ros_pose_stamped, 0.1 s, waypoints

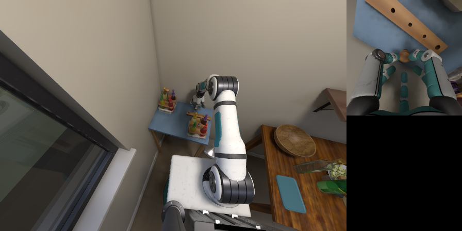R 727 42 79, 13 -3 -99, 50 87 4, 44, tips 0 -30 146, 29 -9 146, 18 24 147, -18 24 146, -29 -9 146. Base. Camera 15 195 945, 55 6 -83, 10 -99 0
pose: {position: {x: 0.7267, y: 0.0416, z: 0.0792}, orientation: {x: 0.259, y: 0.964, z: 0.002, w: 0.065}}
gripper: {position: 0.0442}
thumb: {thumb_x: 0.0000, thumb_y: -0.0301, thumb_z: 0.1464}
index: {index_x: 0.0286, index_y: -0.0095, index_z: 0.1462}
middle: {middle_x: 0.0181, middle_y: 0.0241, middle_z: 0.1466}
ring: {ring_x: -0.0179, ring_y: 0.0242, ring_z: 0.1463}
little: {little_x: -0.0285, little_y: -0.0094, little_z: 0.1463}
base: {forward: 0.0000, left: 0.0000, turn_left: 0.000}

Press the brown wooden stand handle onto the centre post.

pose: {position: {x: 0.7280, y: 0.0411, z: 0.0761}, orientation: {x: 0.258, y: 0.964, z: 0.005, w: 0.068}}
gripper: {position: 0.0443}
thumb: {thumb_x: 0.0000, thumb_y: -0.0302, thumb_z: 0.1464}
index: {index_x: 0.0284, index_y: -0.0095, index_z: 0.1460}
middle: {middle_x: 0.0179, middle_y: 0.0240, middle_z: 0.1462}
ring: {ring_x: -0.0179, ring_y: 0.0243, ring_z: 0.1462}
little: {little_x: -0.0286, little_y: -0.0094, little_z: 0.1462}
base: {forward: -0.0001, left: -0.0007, turn_left: 0.000}
